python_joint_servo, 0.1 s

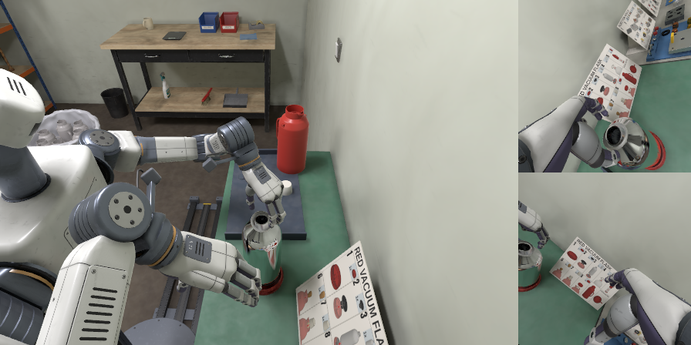R joints 112 53 -69 132 -91 103 -103, 406 -171 1252, 0 0 -100, 100 0 0, 96, tips 15 -12 123, 21 106 124, 4 106 125, -13 107 122, -28 104 102. L joints 59 35 -38 118 68 -93 15, 497 97 1116, 0 -1 -100, -67 74 0, 65, tips 15 -6 125, 24 -86 125, 6 -86 125, -10 -40 66, -21 -39 60. Torso joints 748. Base. Camera 469 -429 1716, 3 76 -65, 100 -5 -2
right.servo_j([1.954, 0.927, -1.203, 2.297, -1.585, 1.791, -1.802])
right.gripper.move(0.096)
right.move_thumb(0.015, -0.012, 0.123)
right.move_index(0.021, 0.106, 0.124)
right.move_middle(0.004, 0.106, 0.125)
right.move_ring(-0.013, 0.107, 0.122)
right.move_little(-0.028, 0.104, 0.102)
left.servo_j([1.024, 0.612, -0.670, 2.056, 1.180, -1.625, 0.265])
left.gripper.move(0.065)
left.move_thumb(0.015, -0.006, 0.125)
left.move_index(0.024, -0.086, 0.125)
left.move_middle(0.006, -0.086, 0.125)
left.move_ring(-0.010, -0.040, 0.066)
left.move_little(-0.021, -0.039, 0.060)
torso.move(0.748)
base.move(0.000, 0.000, 0.000)

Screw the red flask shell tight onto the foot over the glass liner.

left.servo_j([1.022, 0.615, -0.668, 2.061, 1.181, -1.625, 0.266])
left.gripper.move(0.046)
left.move_thumb(0.015, -0.018, 0.125)
left.move_index(0.024, -0.080, 0.125)
left.move_middle(0.006, -0.075, 0.125)
left.move_little(-0.021, -0.039, 0.059)
